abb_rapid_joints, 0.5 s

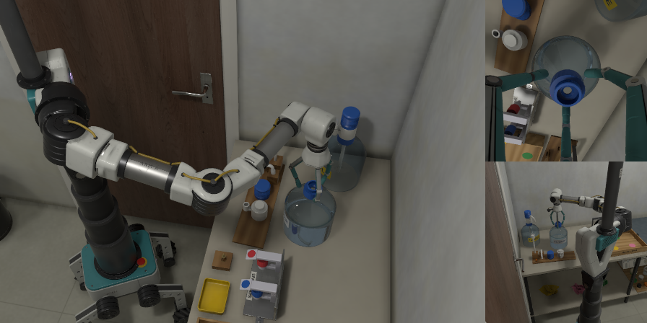R joints 74 38 -75 75 75 -92 75, 690 -301 226, 2 -2 -100, 77 -64 3, 70, tips 0 -41 199, 36 21 199, -36 21 200. Torso joints 464. Base. Camera 191 -1153 1531, 19 61 -77, 95 -31 -1
MoveAbsJ [74.4,37.9,-74.8,74.9,74.6,-91.8,75.0], vmax, fine, tool0;
g_MoveTo 69.6;
Set_thumb [0.0,-40.7,199.0];
Set_index [35.9,20.9,199.5];
Set_middle [-35.8,20.7,199.6];
Set_torso [463.7];
Set_base [0.0,0.0,0.0];

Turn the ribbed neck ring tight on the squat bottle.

MoveAbsJ [76.9,39.2,-78.7,75.2,78.1,-89.3,7.3], vmax, fine, tool0;
Set_thumb [0.0,-41.0,199.0];
Set_index [35.8,20.7,199.5];
Set_middle [-36.2,21.0,199.4];
Set_base [0.0,-0.1,0.0];
